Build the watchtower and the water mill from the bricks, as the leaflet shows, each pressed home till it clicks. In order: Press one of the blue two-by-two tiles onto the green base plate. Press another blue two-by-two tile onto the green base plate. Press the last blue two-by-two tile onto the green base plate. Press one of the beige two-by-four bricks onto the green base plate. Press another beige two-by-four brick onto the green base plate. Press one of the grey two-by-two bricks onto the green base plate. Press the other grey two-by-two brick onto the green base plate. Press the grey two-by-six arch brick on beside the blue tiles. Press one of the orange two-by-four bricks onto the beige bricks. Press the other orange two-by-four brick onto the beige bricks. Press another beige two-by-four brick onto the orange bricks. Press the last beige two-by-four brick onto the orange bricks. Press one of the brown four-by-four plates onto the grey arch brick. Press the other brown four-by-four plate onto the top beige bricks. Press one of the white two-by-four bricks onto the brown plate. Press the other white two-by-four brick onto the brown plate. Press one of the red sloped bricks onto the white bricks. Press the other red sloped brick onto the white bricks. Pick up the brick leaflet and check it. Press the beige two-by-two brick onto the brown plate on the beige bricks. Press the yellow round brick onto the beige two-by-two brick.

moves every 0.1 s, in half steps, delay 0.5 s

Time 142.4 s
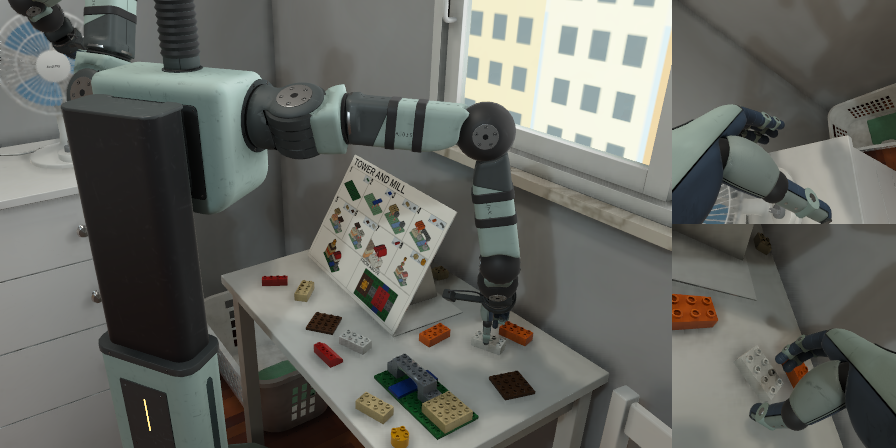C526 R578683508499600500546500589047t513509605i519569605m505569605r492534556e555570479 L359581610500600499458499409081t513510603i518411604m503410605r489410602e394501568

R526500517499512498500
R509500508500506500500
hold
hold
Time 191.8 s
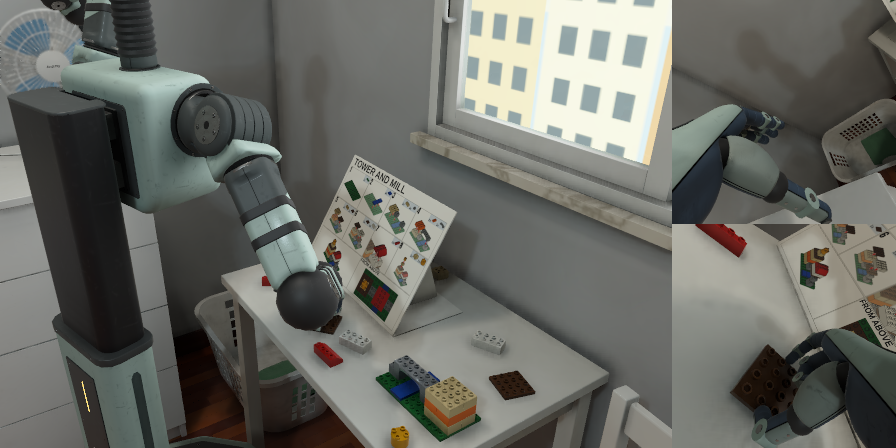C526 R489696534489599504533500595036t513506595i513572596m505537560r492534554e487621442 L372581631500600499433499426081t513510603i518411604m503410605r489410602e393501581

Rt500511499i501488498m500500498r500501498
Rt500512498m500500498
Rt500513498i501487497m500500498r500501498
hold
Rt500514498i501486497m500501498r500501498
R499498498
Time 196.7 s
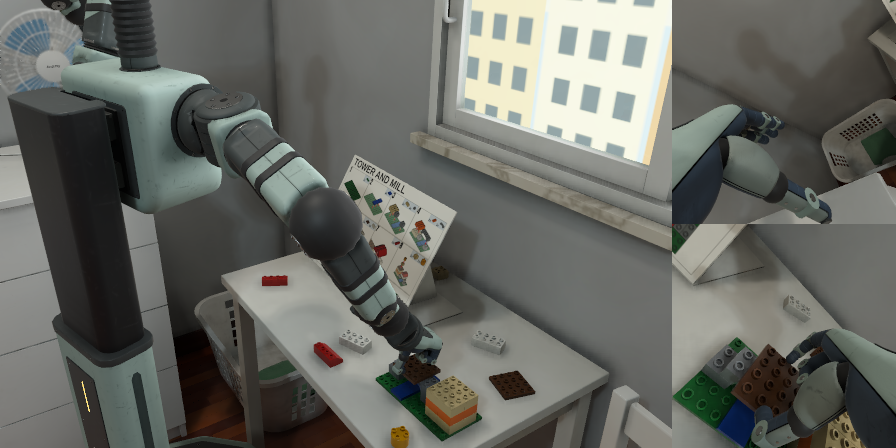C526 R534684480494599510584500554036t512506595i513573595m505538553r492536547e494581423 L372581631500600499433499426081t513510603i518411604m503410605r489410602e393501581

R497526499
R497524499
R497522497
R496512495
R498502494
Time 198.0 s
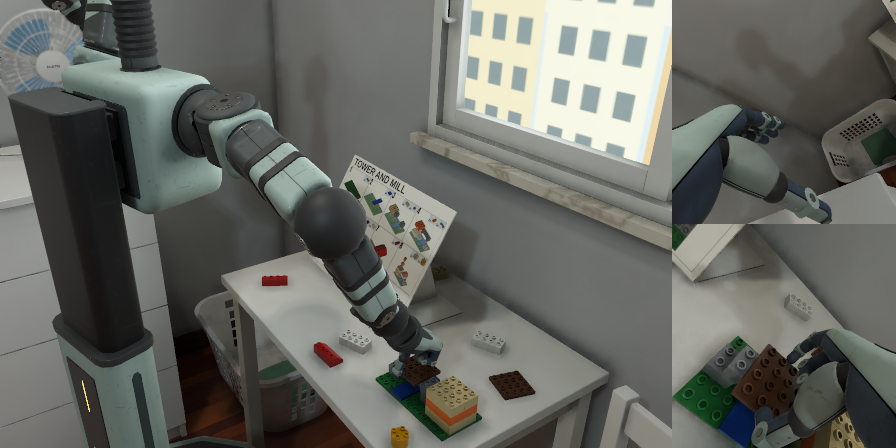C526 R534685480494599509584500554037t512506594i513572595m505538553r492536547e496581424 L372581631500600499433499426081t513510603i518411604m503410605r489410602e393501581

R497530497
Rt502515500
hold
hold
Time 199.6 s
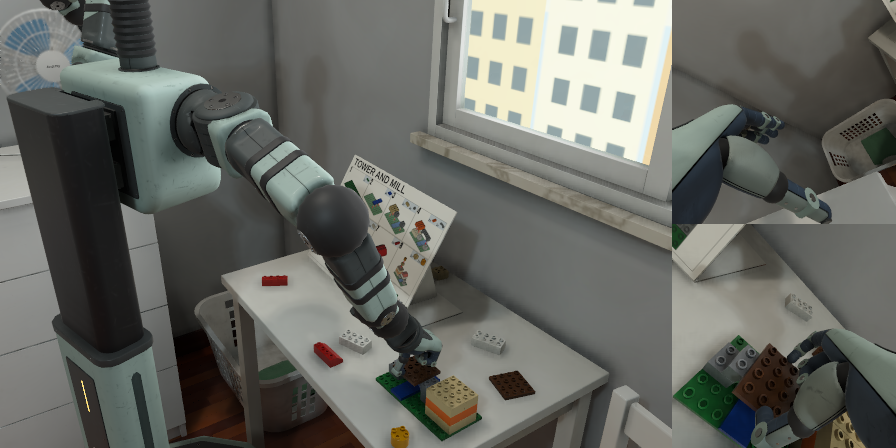C526 R534685480494599509584500554037t512506593i513573594m505538553r492536547e497581425 L372581631500600500433500426081t513510603i518411604m503410605r489410602e393501581

L507500496
L500500500
hold
R500500500500500500500
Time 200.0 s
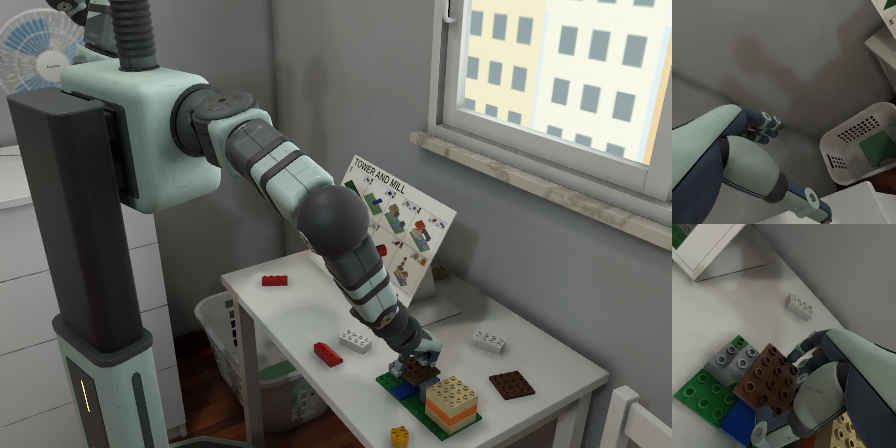C526 R534685480494599509584500554037t512506593i513573594m505538553r492536547e497581425 L379581625500600500433499426081t513510603i518411604m503410605r489410602e400501575

hold
hold
L498500501
hold
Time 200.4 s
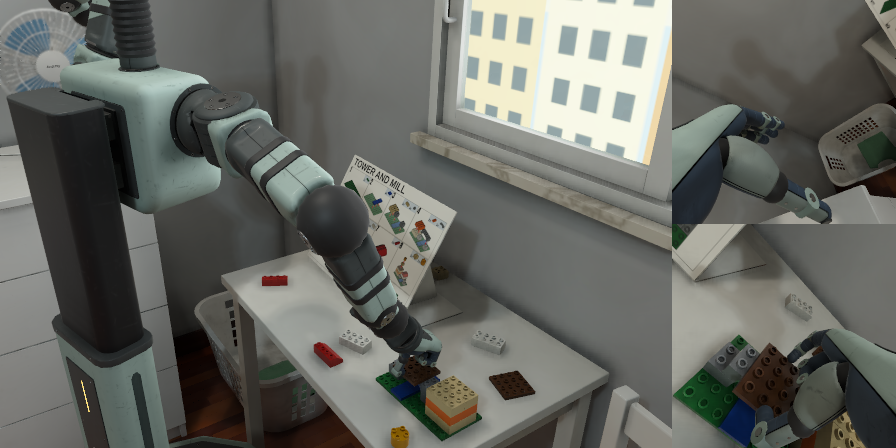C526 R534685480494599509584500554037t512506593i513573594m505538553r492536547e497581425 L379581624500600499433499426081t513510603i518411604m503410605r489410602e401501574

R498498501
hold
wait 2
Rt500511499i501488498
Rt500504500i500496500
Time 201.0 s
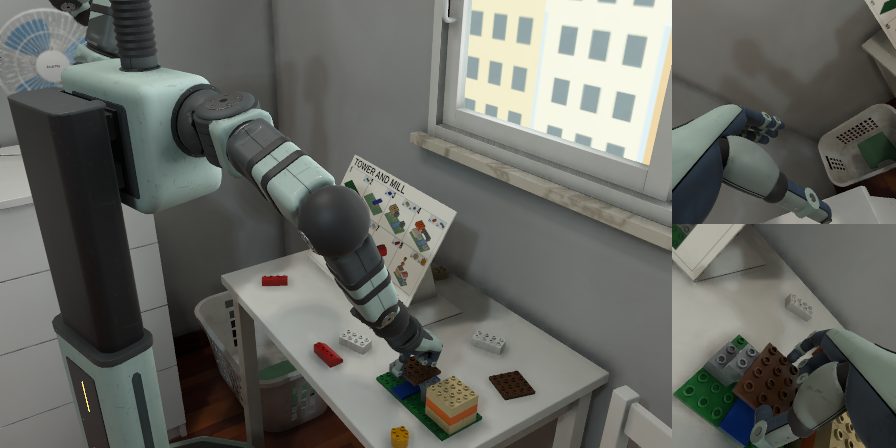C526 R534685480494599509584500555037t513506593i513573594m505538553r492536547e497581425 L380581625500600499433499426081t513510603i518411604m503410605r489410602e401501574

Rt500499500i500500501
Rt500499501i500501501
Rt500498502i500502502
Rt500498502i500502502
Rt500496504i500504505
Rt500495504i500505506
Ri501505506
Rt500498502i500501502m500500502r500499502
Rt500500501i500498499m500499505r500499504
R497496499t500501500i500497498m500498506r500499504
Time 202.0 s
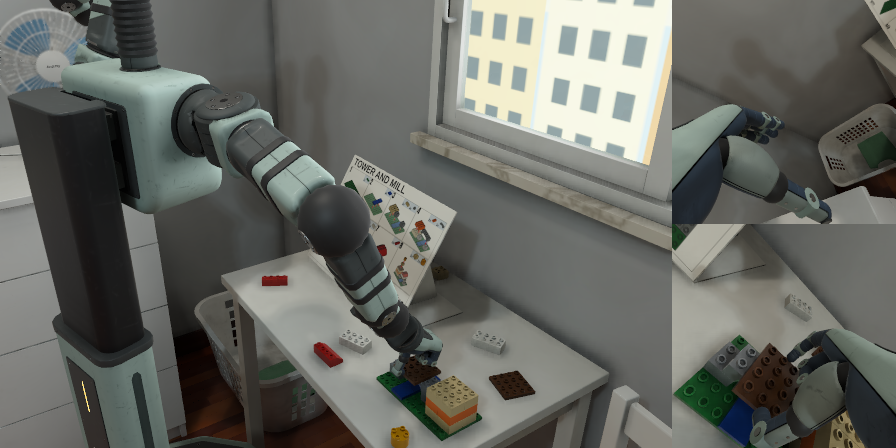C526 R534685480494599509584500554041t513503596i513576597m505538553r492536547e497581425 L380581625500600499433499426081t513510603i518411604m503410605r489410602e401501574

R497492497m500499506r500499505
R495488497m500500505r500499504
R497482499i500499500r500499504
R508478500
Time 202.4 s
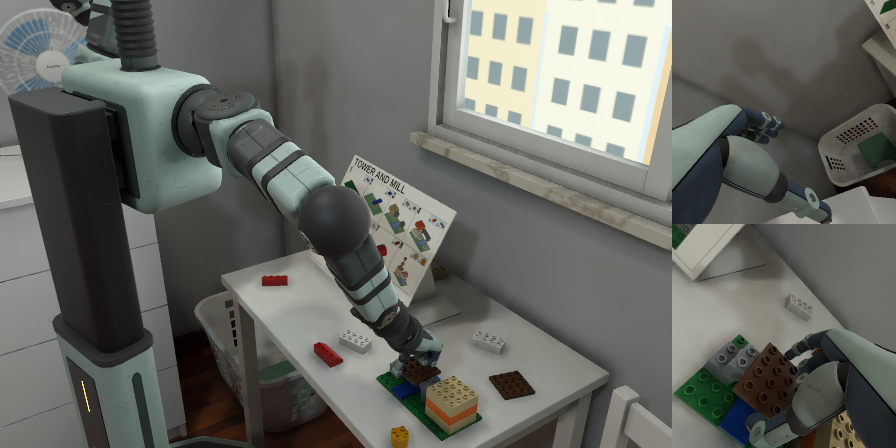C526 R534685480494599509584500554046t513500599i513579602m505537555r492535549e497581425 L380581625500600499433499426081t513510603i518411604m503410605r489410602e401501574

R525478501500502500500
R552482500500506500500
R578488501500512500500
R595494504500516500500t499501500
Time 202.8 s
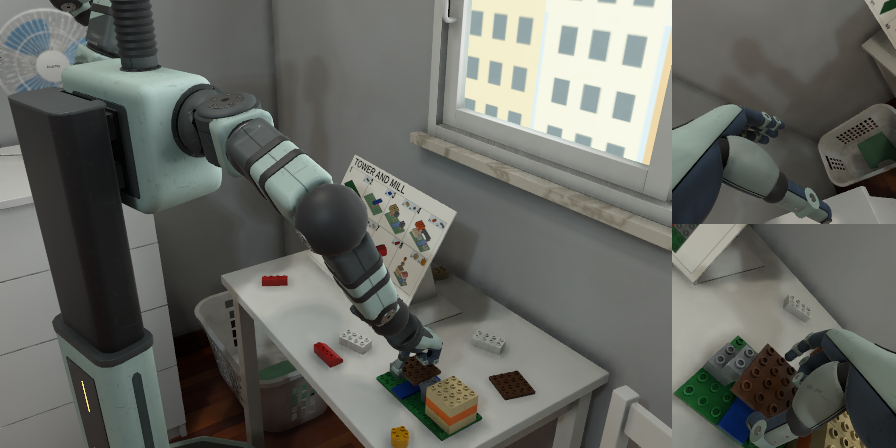C526 R534683480494599509584500554044t513501599i513578600m505536562r492534554e495579423 L380581625500600499433499426081t513510603i518411604m503410605r489410602e401501574

R601498502500520500500
R603500501500522500500
R601500500500522500500
R596504499499520498500
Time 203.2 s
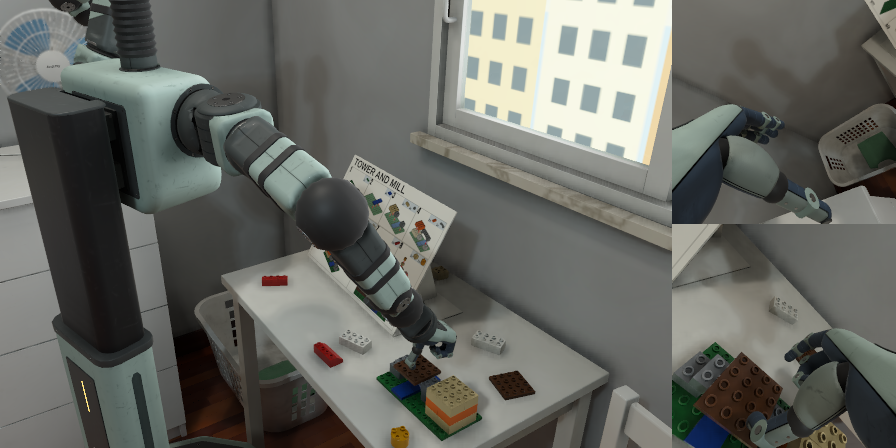C526 R545679479494599510586500550044t513501599i513577600m505536562r492534555e499578425 L380581624500600499433499426081t513510603i518411604m503410605r489410602e401501574

R588510500499516498500
R555522502500510500500
R523528501500508500500
R504518501
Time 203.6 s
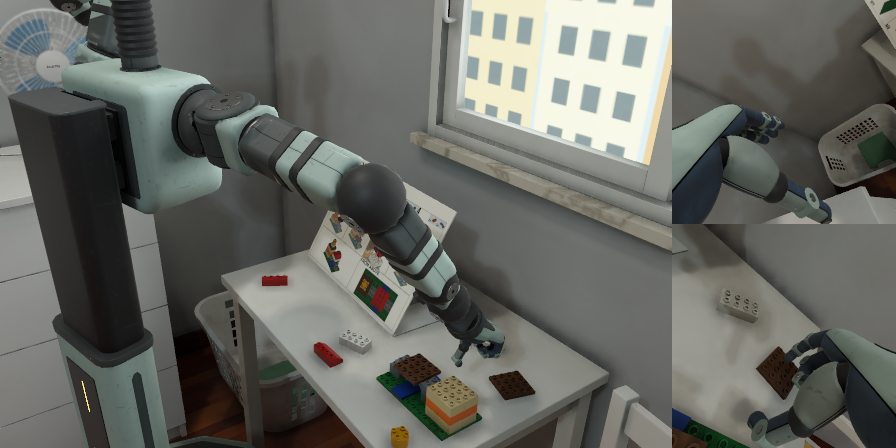C526 R567680479495599511593501536043t512502599i513577600m505536562r492534555e513576438 L380581624500600499433499426081t513510603i518411604m503410605r489410602e401501574

hold
R497498499
R497498499
R498500501
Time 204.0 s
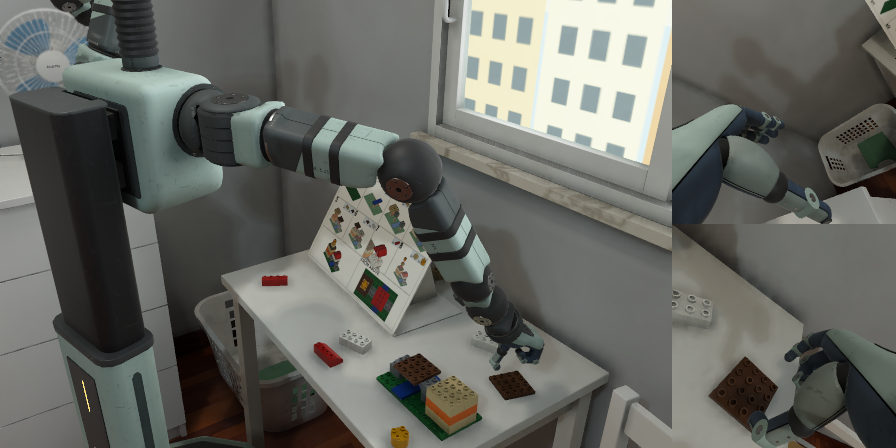C526 R581684480497599511596500528043t512502599i513577600m505536562r492534555e524577456 L380581625500600499433499426081t513510603i518411604m503410605r489410602e401501574

R497508503
R495518506
R495532506
R495542506500502500500
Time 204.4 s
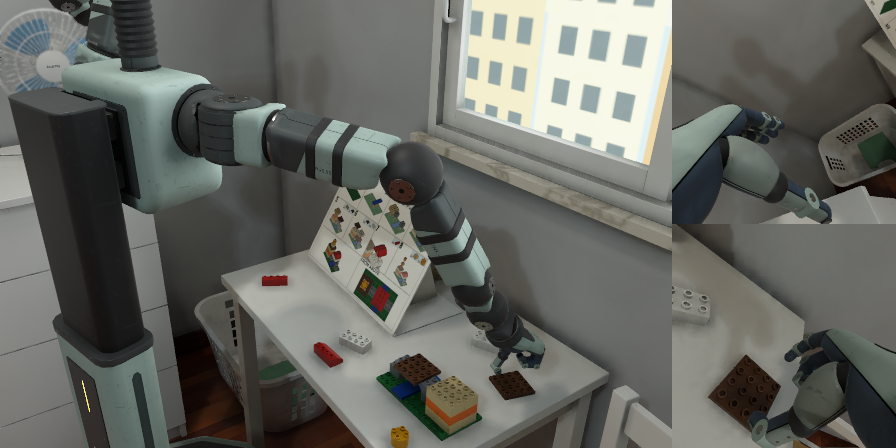C526 R581685480497599511596500527043t512502599i513577600m505536562r492534555e524577457 L380581624500600499433499426081t513510603i518411604m503410605r489410602e401501574

R495538506
R496526501
R497512499
hold
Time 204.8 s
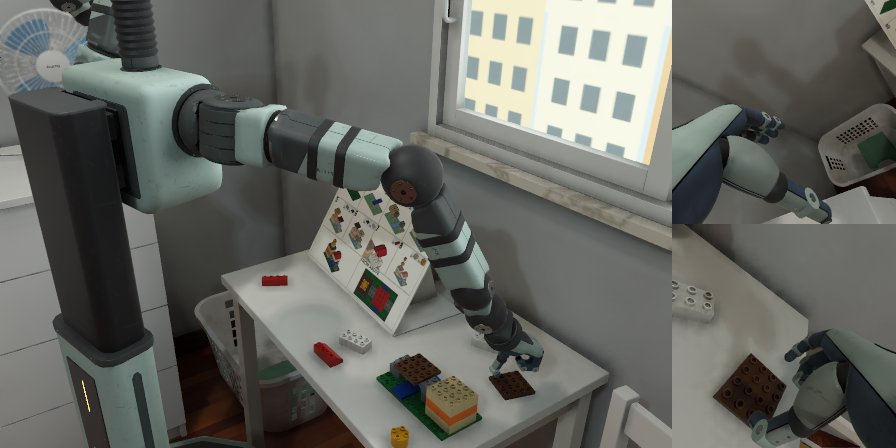C526 R581690481497599511596500527043t512502599i513577600m505536562r492534555e525581461 L380581625500600499433499426081t513510603i518411604m503410605r489410602e401501574

Rt500500501
hold
Rt500502498i500498498
Rt500505494i500495494
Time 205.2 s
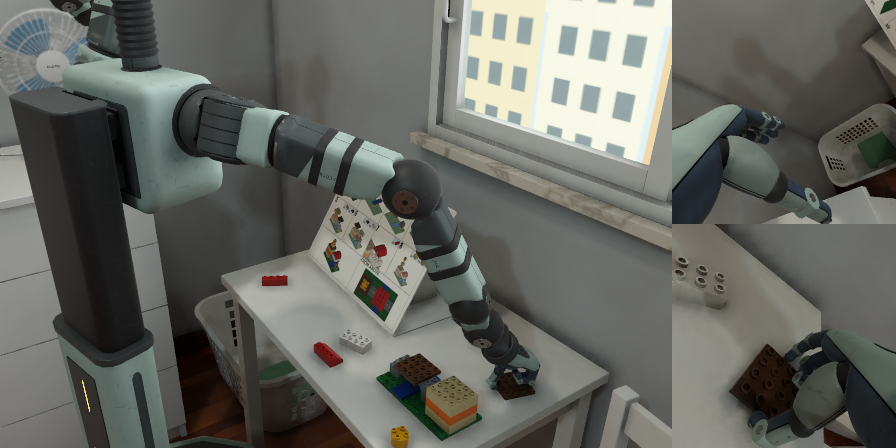C526 R580696481497599511596500527043t512501599i513577600m505536562r492534555e525587465 L380581625500600499433499426081t513510603i518411604m503410605r489410602e401501574

hold
Rt500504499i500498501
Rt500503504i500496504m500500499r500500499
Rt500506500i500493499m500500498r500500498
Rm500500497
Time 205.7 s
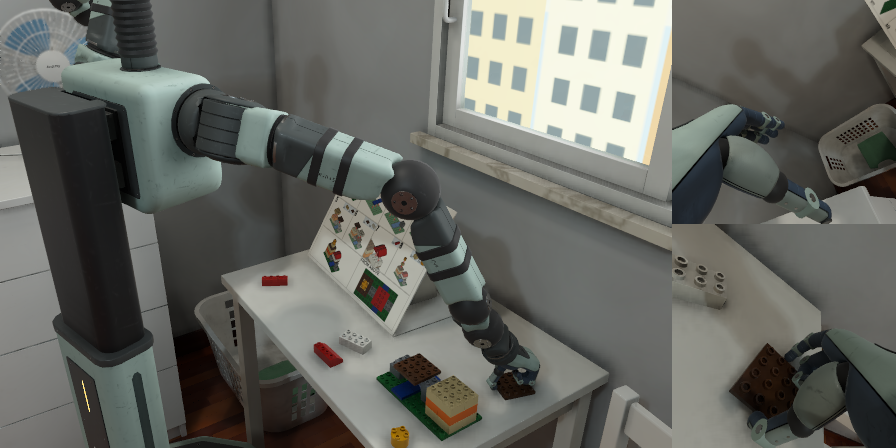C526 R580696481497599511596500527042t513502599i513576599m505536562r492534555e525587465 L380581625500600499433499426081t513510603i518411604m503410605r489410602e401501574

Rr500500498
Rt500506499m500500498r500500498
Rt500507499i501493499m500500498
Ri501491499m500500498r500501498
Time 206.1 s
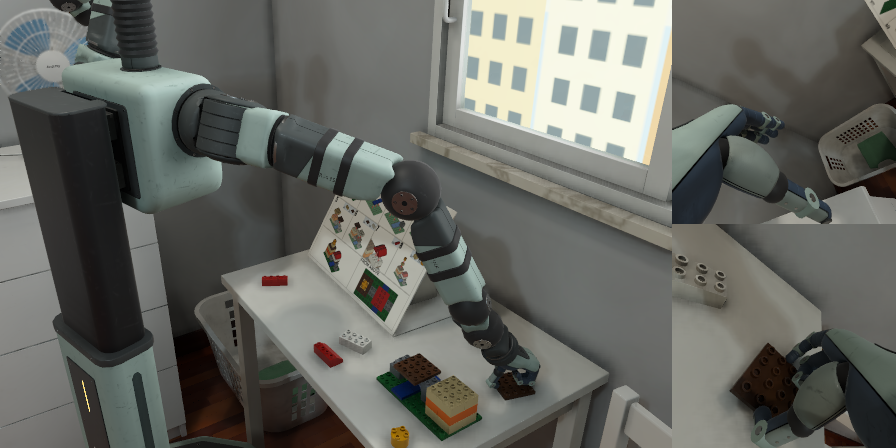C526 R580696481497599511596500527037t513505597i513573599m505537562r492534555e525587465 L380581625500600499433499426081t513510603i518411604m503410605r489410602e401501574

Rt500508499m500500498
Rt500509500i501490499m500500498r500501498
Rt500510500i501489499
Rt500511499i502488498m500501498r500501498
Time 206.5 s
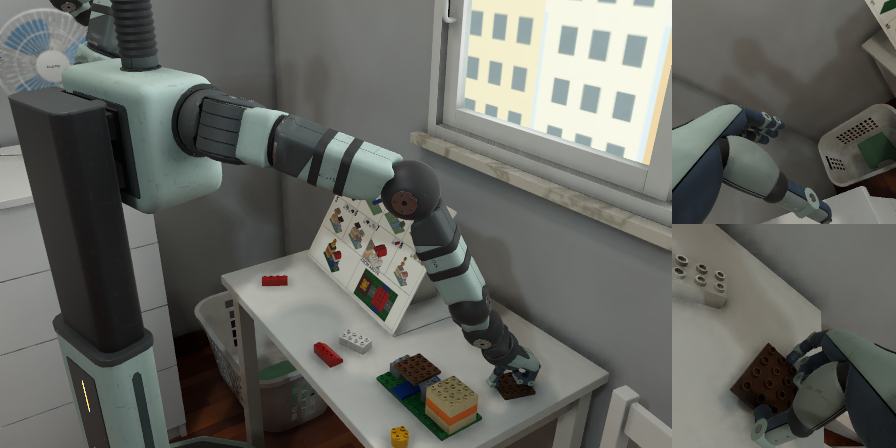C526 R580696481497599511596500527036t513506595i513573595m505537558r492534552e525587465 L380581625500600499433499426081t513510603i518411604m503410605r489410602e401501574

hold
Rt500513499i502486498m500501498r500501498
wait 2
R498498501
R498496501
hold
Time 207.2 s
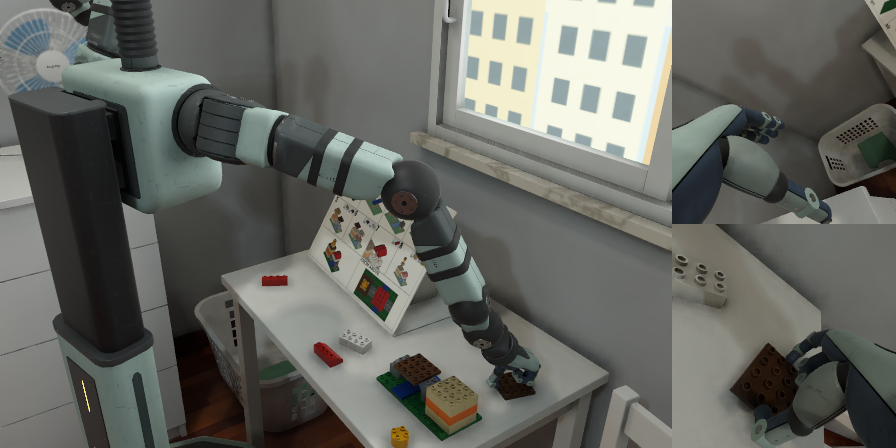C526 R580696481497599511596500527036t513506595i513573596m505538554r492536548e525587465 L380581625500600499433499426081t513510603i518411604m503410605r489410602e401501574

R497492499
R497476499500498500500
R497454499
R492428494500492500500e489442438
R481412487500486500500e467440399
R458424473500482500500e432470368
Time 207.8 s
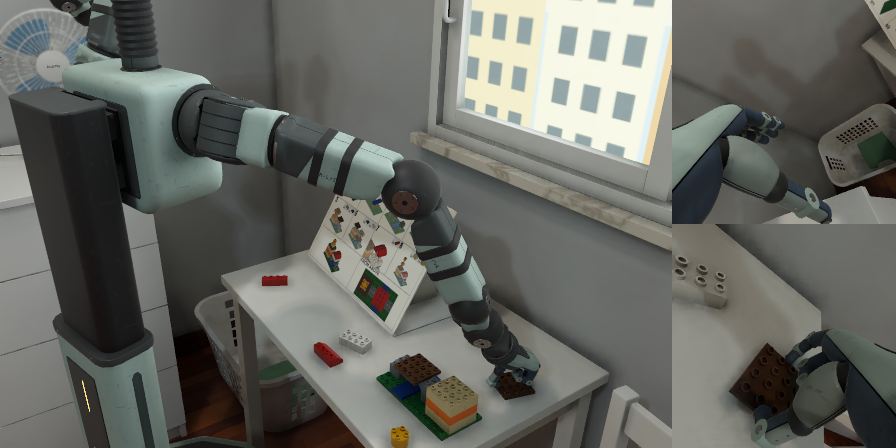C526 R580696481497599511596500527036t513506595i514572596m505538554r492536548e525587465 L380581625500600499433499426081t513510603i518411604m503410605r489410602e401501574

R436446463502480499500
R423466453502478499500
R413484443500478500500
R411496437498478501500
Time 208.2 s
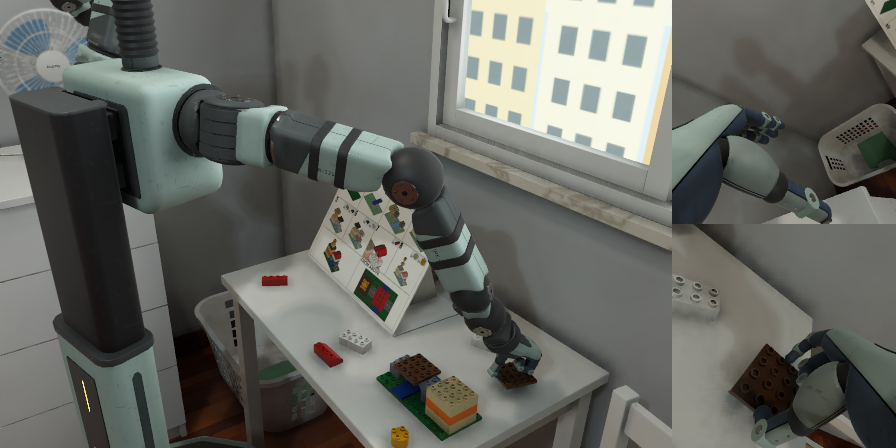C526 R580684480496599510595500531036t513506595i514572596m505538554r492536548e522575451 L380581625500600499433499426081t513510603i518411604m503410605r489410602e401501574

R414500439500480500500
R431506452500488500500
R452510467500494500500
R474510483
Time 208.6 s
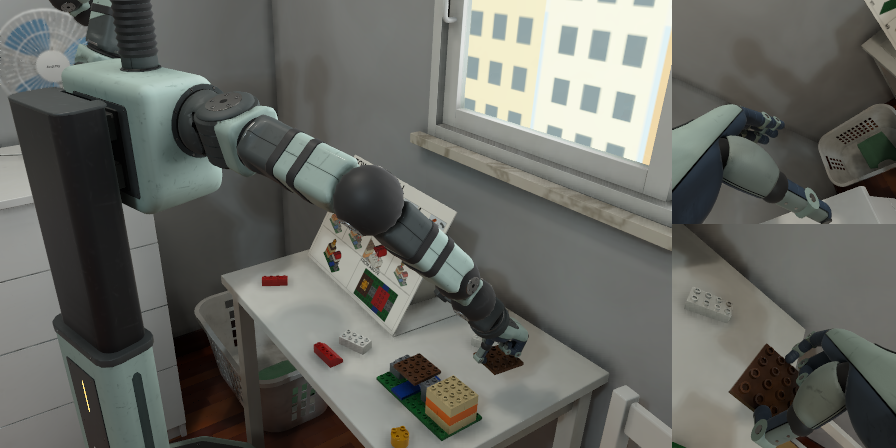C526 R566674472494599511590500544036t513506595i514572596m505538554r492536548e500579426 L380581624500600499433499426081t513510603i518411604m503410605r489410602e401501574

R489504493
hold
Rt501514498m500500499r500500499
hold
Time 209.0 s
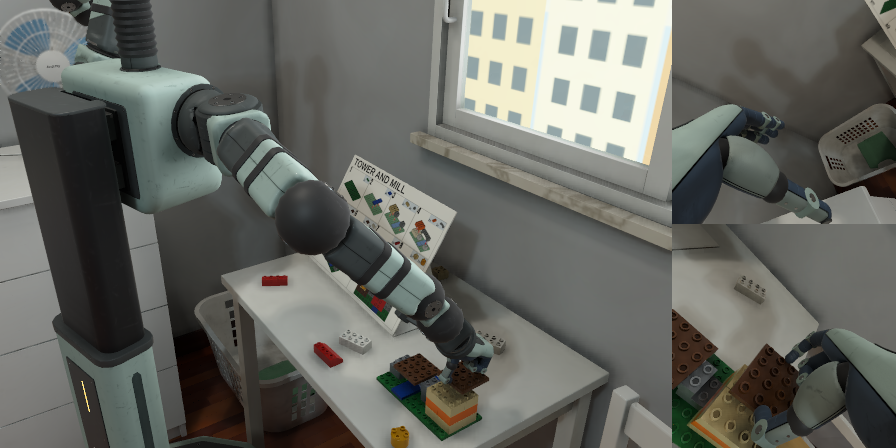C526 R549675461493599509584501555036t513506595i514572596m505538554r492536548e488577419 L380581625500600499433499426081t513510603i518411604m503410605r489410602e401501575

R498502501503500501500
R499506503503502503500
R501508502503502503500
R499508503503502503500
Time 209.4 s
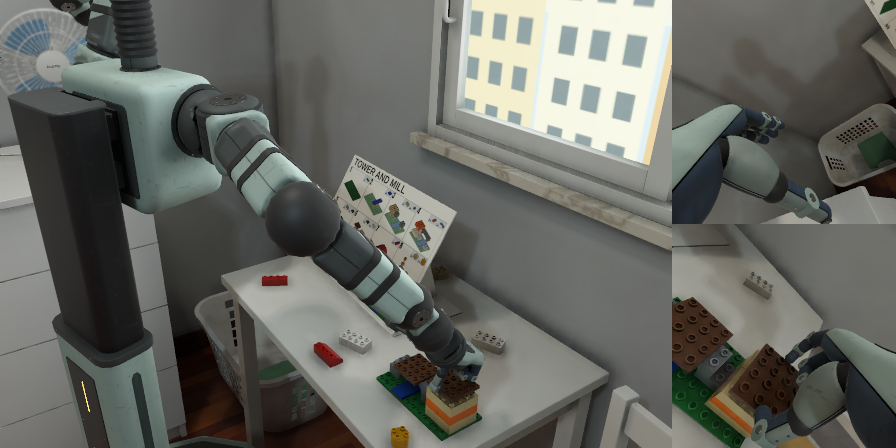C526 R547676459493599509583501555036t513506595i514572596m505538554r492536548e487577419 L380581624500600499433499426081t513510603i518411604m503410605r489410602e401501575

R499510503503502501500
R499508503
R498504501
hold
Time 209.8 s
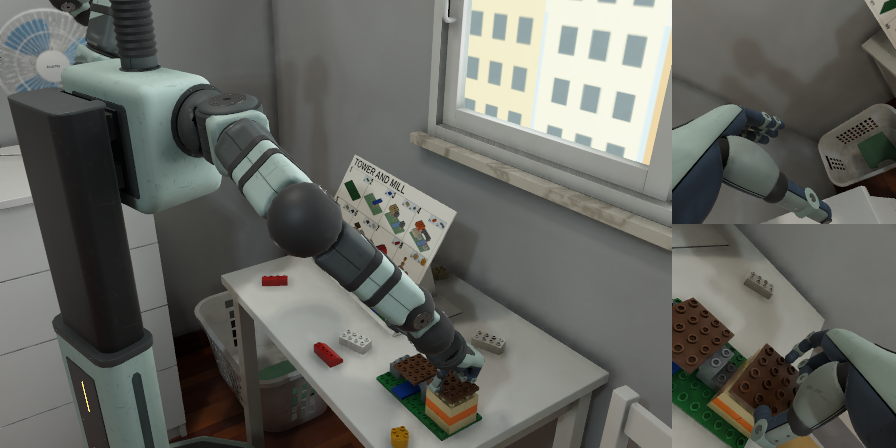C526 R547677459491599511584501554036t513506595i514572596m505538553r492536547e488578419 L380581624500600499433499426081t513510603i518411604m503410605r489410602e401501574

hold
R496510499
R496518501
R496526501
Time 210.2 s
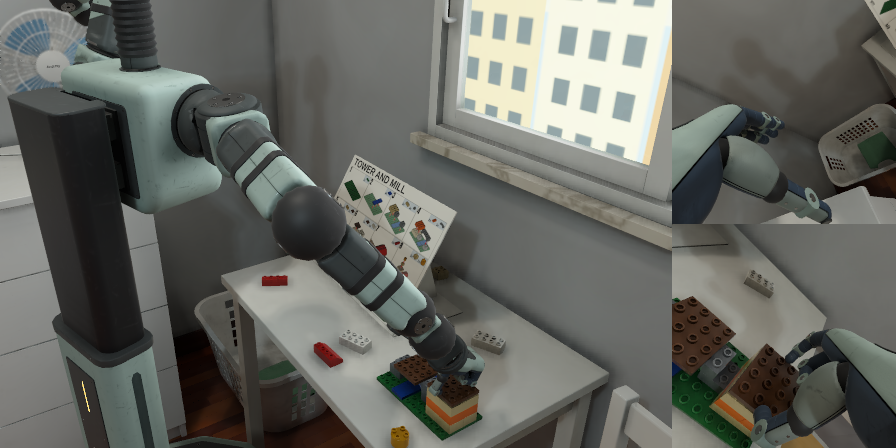C526 R547679460491599513584501554036t513506595i514572596m505538553r492536547e489579420 L380581624500600499433499426081t513510603i518411604m503410605r489410602e401501575

R496530499
R496532499
hold
hold
hold
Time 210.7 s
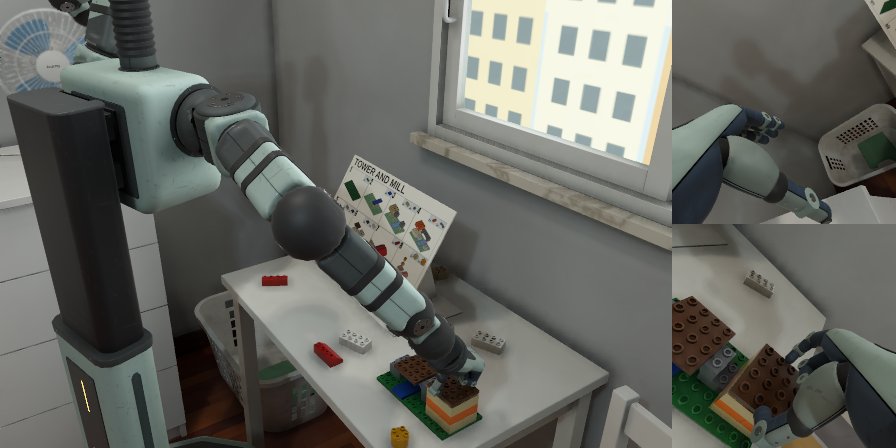C526 R547679460491599513584500554037t513505594i514571595m505538553r492536547e490580420 L379581624500600499433500426081t513510603i518411604m503410605r489410602e401501575

hold
R493530498
R493534498
hold
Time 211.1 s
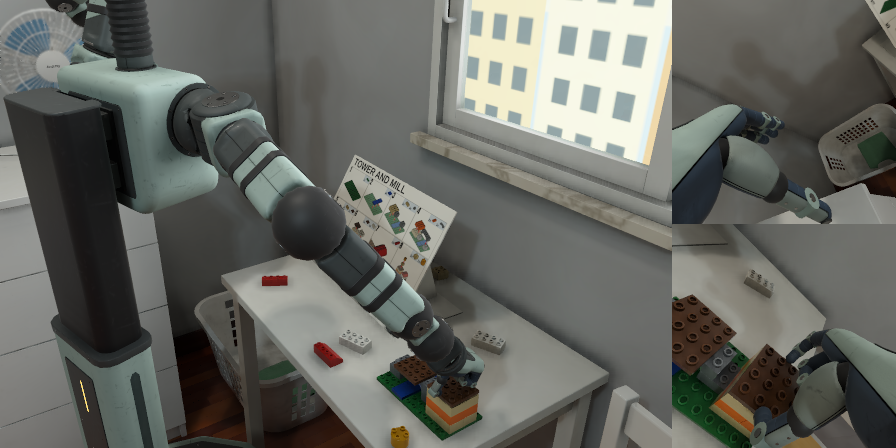C526 R548680460492599513584500554038t513504594i514571594m505538553r492536547e491580421 L379581625500600499433500426081t513510603i518411604m503410605r489410602e401501575

R494532500
hold
hold
R493534498
R493536498
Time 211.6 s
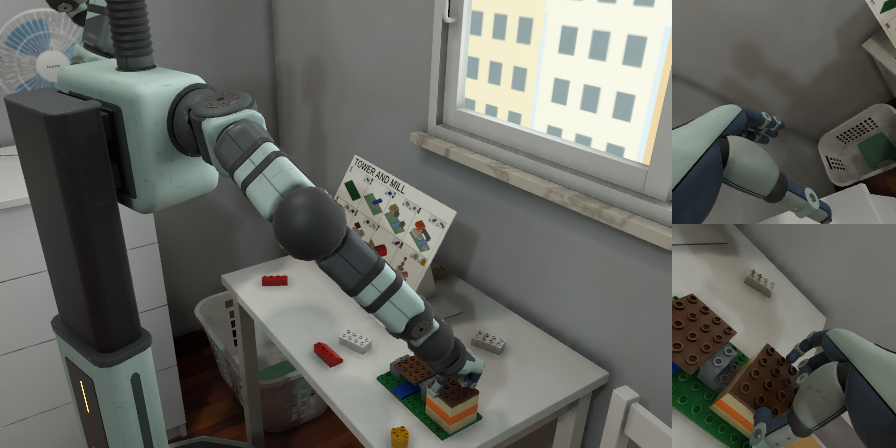C526 R548680460492599513584500554038t513504593i514571594m505538553r492536547e491580421 L378581625500600499433500426081t513510603i518411604m503410605r489410602e401501575

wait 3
R494536500495500510500
R494536500492498515500
R496534499493498513500
R493534498
R491534497502502499500t500513500i500493502
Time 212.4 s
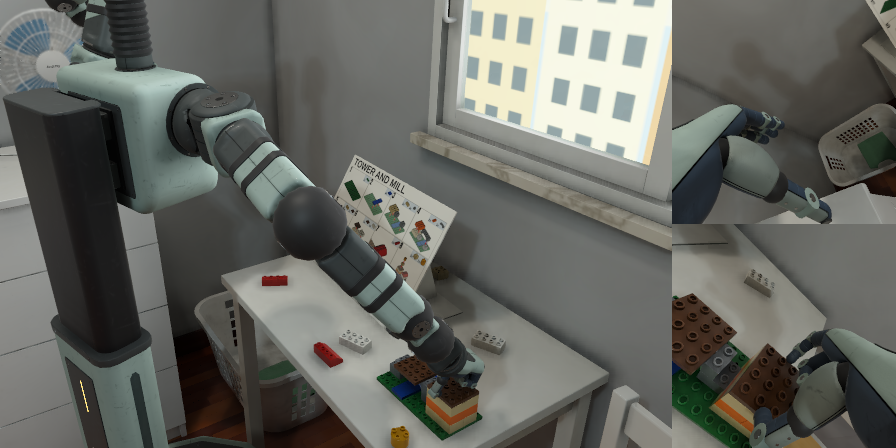C526 R548680460492599513584500554038t513504593i514571593m505538553r492536547e491580421 L378581625500600499433500426081t513510603i518411604m503410605r489410602e401501574

R491532497508504491500t500511501i500495502m500500501r500500501
R491532497510504486500
R491532497510502484500
R493532498507502489500t500506503i500496501m500499502r500499502
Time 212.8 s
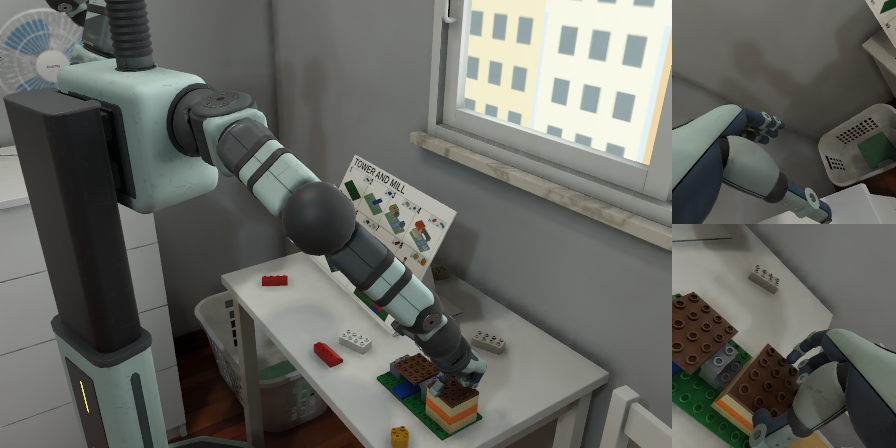C526 R548681460486599509584507554039t513503594i514570592m505538553r492536547e494579423 L379581625500600499433500426081t513510603i518411604m503410605r489410602e401501574

hold
R497522499494500508500t500508501i500494502m500499503r500499503
R498512501490498514500i500491500
R497512499493498513500t500510500
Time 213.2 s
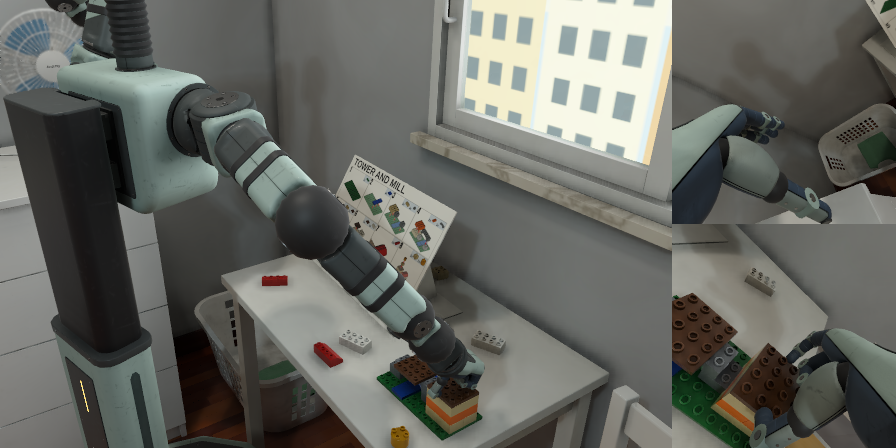C526 R547681460494599515585498553038t513504592i513572594m505538554r492536548e490582421 L378581624500600499433500426081t513510603i518411604m503410605r489410602e401501574

Rt500510499i500490499m500501502
R497514499t500511499i501489500m500502501r500500499
R497514499497500505500t500512498i501488499
hold
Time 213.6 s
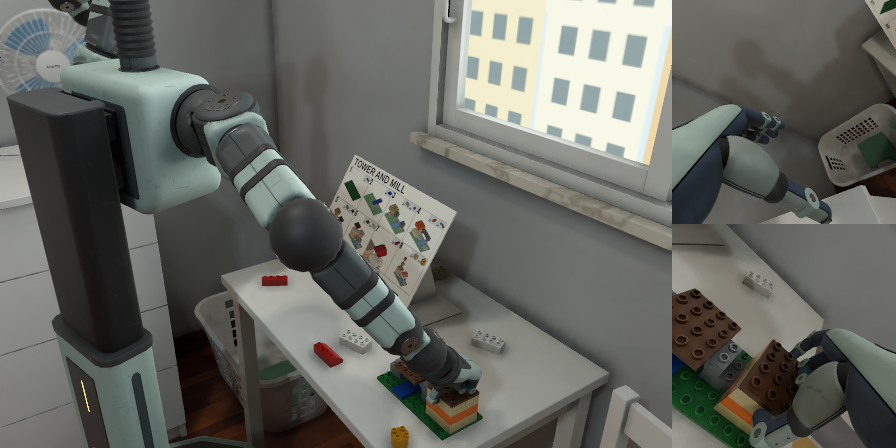C526 R547683460495599515585496553039t513503595i513575595m506536555r492535550e491582421 L379581625500600499433499426081t513510603i518411604m503410605r489410602e401501574

R497512499t500513498i501486499m500501500r500501498
R499496496
R499480496t500515498i501484498m500501499
R499480498
R498488501
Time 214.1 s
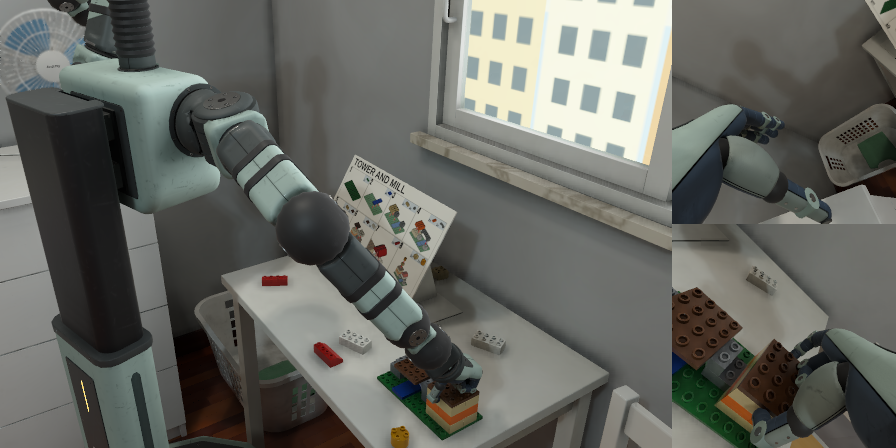C526 R547683460493599514585499553039t513504595i513575595m506536555r492535550e491582421 L379581625500600499433500426081t513510603i518411604m503410605r489410602e401501574

Rt501515498m500500499r499501499
hold
hold
hold
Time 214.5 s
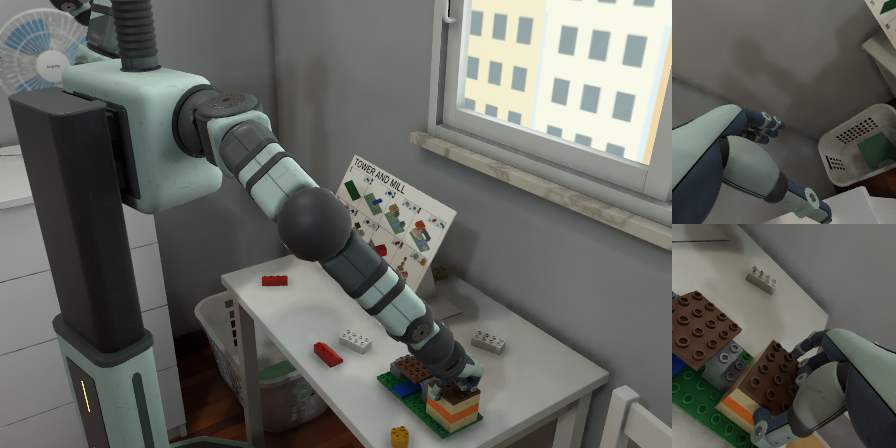C526 R547681460490599513585501553039t513505595i512575595m506537554r492536548e490579421 L380581624499600499433499426081t513510603i518411604m503410605r489410602e401501574

R497502499502500499500
R495506497506500498500
R494506495506500498500
R494506495505500496500
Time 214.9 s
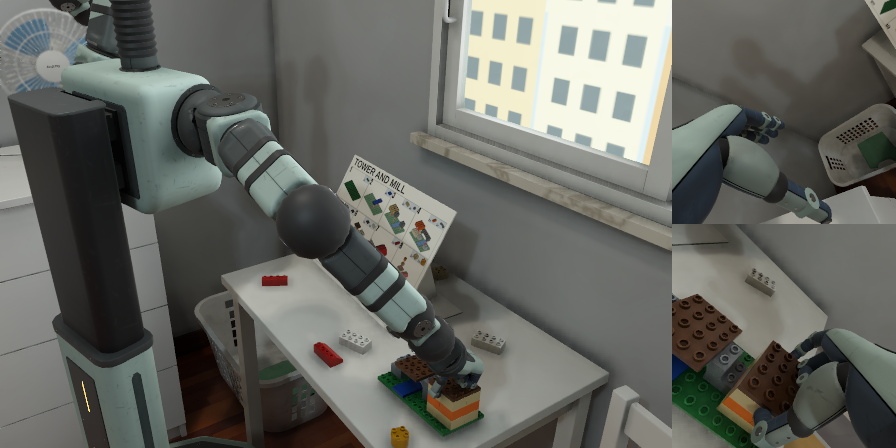C526 R547680460490599513585501553039t513505595i512575595m506537553r491537547e491579421 L380581625500600499433499426081t513510603i518411604m503410605r489410602e401501574

R496506495507500496500
R497506497508500498500
hold
hold
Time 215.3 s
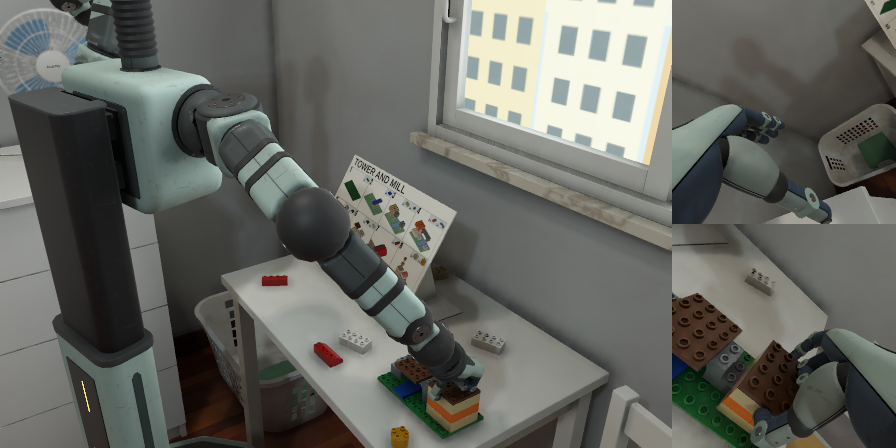C526 R547682459491598516585499553039t513505595i512575595m506537553r491537547e490580421 L380581624500600499433499426081t513510603i518411604m503410605r489410602e401501574

hold
R497500499499500498500t500508500i501491500
Rt501500500i500499500
Rt500499501i500500501
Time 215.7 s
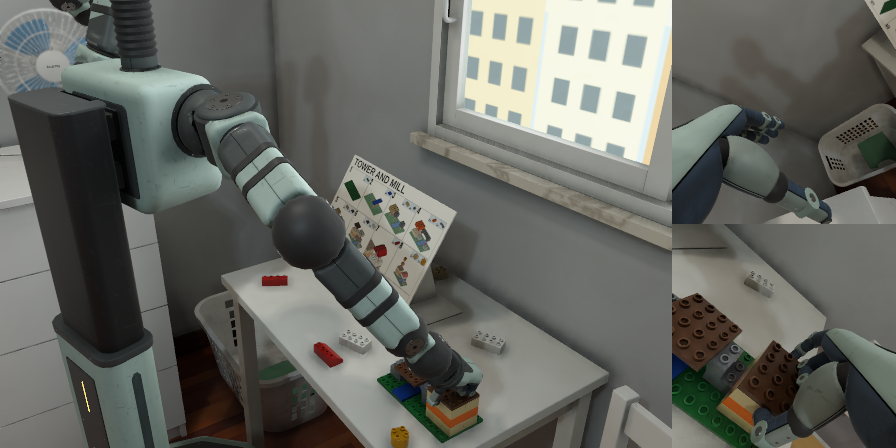C526 R547683459493598520585495553039t513505595i512575595m506537553r491537547e489582420 L380581624500600499433499426081t513510603i518411604m503410605r489410602e401501575

Ri500501501
Rt499499502i500500502
Rt499499503i500501503
Rt500496506i500504506
hold
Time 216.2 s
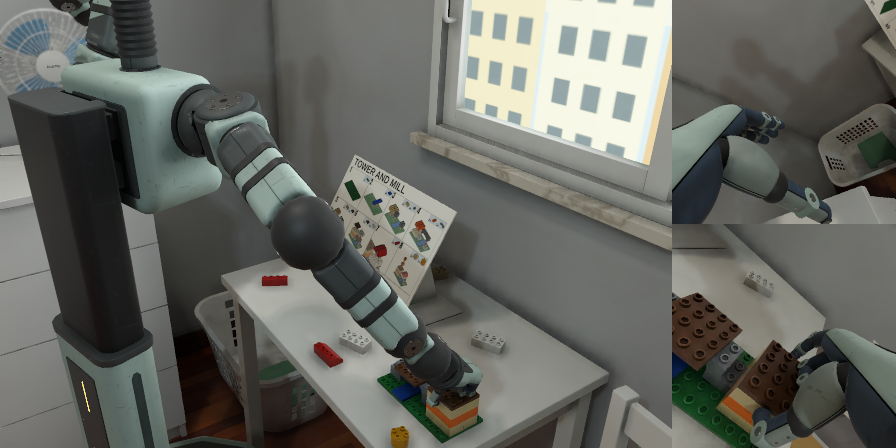C526 R547683458494598520584495553042t513503596i512578596m506537553r491537547e489583420 L380581624500600499433499426081t513510603i518411604m503410605r489410602e401501574

Rt500499502i500502503
Rt501500500i500499500
R498496501t500500499
R498492501
R498488501m500500502r500499502
R498484501i501499501m500500505r500498504
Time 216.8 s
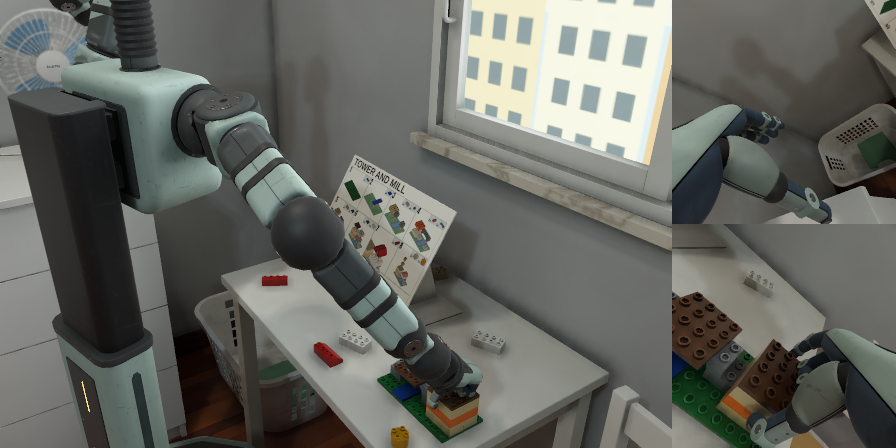C526 R547683458494598520584495553048t513499602i512582602m506537553r491537547e489583420 L380581624500600499433499426081t513510603i518411604m503410605r489410602e401501574

R498472501t500500501r501498506e487488492
R497456499m500500505r501498505
R497456499m500500505r500499504
R498476501i500499500
